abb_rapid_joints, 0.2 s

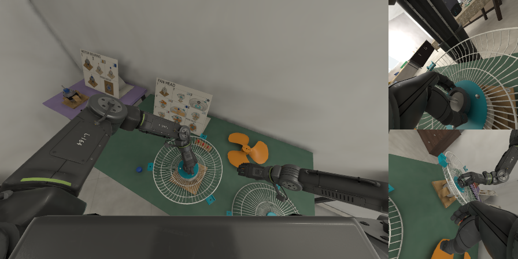R joints 33 80 -88 121 48 -10 -26, 313 -252 152, 26 -4 -97, 25 97 3, 46, tips 13 10 105, 17 69 105, 4 69 105, -11 69 102, -23 71 92. L joints 80 12 -132 80 -44 52 61, 358 32 134, -1 -3 -100, 93 38 -2, 50, tips 13 -7 105, 20 -69 106, 5 -69 106, -8 -34 48, -18 -33 44. Torso joints 870. Base. Head 0 54. Camera 128 -1 790, 58 0 -81, 0 -100 0
T_ROB_R: MoveAbsJ [33.0,80.2,-88.4,120.6,48.4,-10.3,-25.8], vmax, fine, tool0;
T_ROB_R: g_MoveTo 45.9;
T_ROB_R: Set_thumb [12.5,10.3,104.7];
T_ROB_R: Set_index [17.4,68.8,105.4];
T_ROB_R: Set_middle [3.5,68.8,105.3];
T_ROB_R: Set_ring [-10.7,68.6,101.9];
T_ROB_R: Set_little [-23.0,70.8,92.1];
T_ROB_L: MoveAbsJ [79.8,12.0,-131.6,80.4,-44.3,51.9,61.3], vmax, fine, tool0;
T_ROB_L: g_MoveTo 49.8;
T_ROB_L: Set_thumb [12.9,-6.8,104.7];
T_ROB_L: Set_index [19.8,-69.1,105.7];
T_ROB_L: Set_middle [4.8,-69.3,105.7];
T_ROB_L: Set_ring [-8.1,-34.0,48.4];
T_ROB_L: Set_little [-18.0,-33.3,43.8];
Set_torso [869.7];
Set_base [0.0,0.0,0.0];
Set_head [0.1,54.4];

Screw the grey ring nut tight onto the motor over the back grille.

T_ROB_R: MoveAbsJ [33.0,80.2,-88.4,120.7,48.4,-10.3,-25.8], vmax, fine, tool0;
T_ROB_R: g_MoveTo 46.2;
T_ROB_R: Set_thumb [12.6,10.3,104.8];
T_ROB_R: Set_index [17.3,69.0,105.4];
T_ROB_R: Set_middle [3.0,68.8,105.3];
T_ROB_R: Set_ring [-10.7,68.2,101.8];
T_ROB_R: Set_little [-23.1,70.4,92.1];
T_ROB_L: MoveAbsJ [76.7,2.9,-128.0,73.1,-59.8,72.8,44.3], vmax, fine, tool0;
T_ROB_L: g_MoveTo 35.0;
T_ROB_L: Set_thumb [13.5,-33.1,100.8];
T_ROB_L: Set_index [18.8,-58.8,104.6];
T_ROB_L: Set_middle [4.9,-58.0,103.1];
T_ROB_L: Set_ring [-8.2,-34.1,48.3];
T_ROB_L: Set_little [-17.7,-33.3,43.7];
Set_base [-0.1,-0.1,0.0];
Set_head [0.2,54.4];
